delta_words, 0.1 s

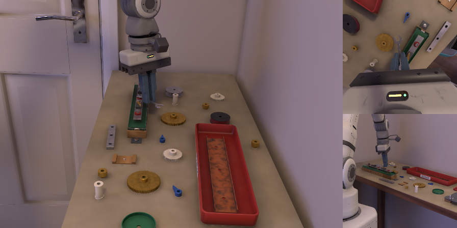R -37 382 810, 10 99 -6, -82 5 -57, 6. Base. Camera 444, 2 47 89, 100 -5 0

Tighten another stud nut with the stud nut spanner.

R left 9 up 1 near 5 tipnear 1 cw 8 tipleft 1 close 6 B500500500
